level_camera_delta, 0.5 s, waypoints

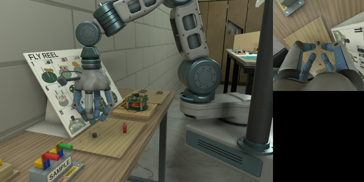R -139 246 625, 0 100 0, 4 0 100, 30, tips 0 -24 158, 25 0 158, 0 25 158, -24 0 158. Base. Camera 317, 0 25 97, 100 1 0

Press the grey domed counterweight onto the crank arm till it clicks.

R497513496500499500500t500500500i500500500m500500500r500500500 B500500500
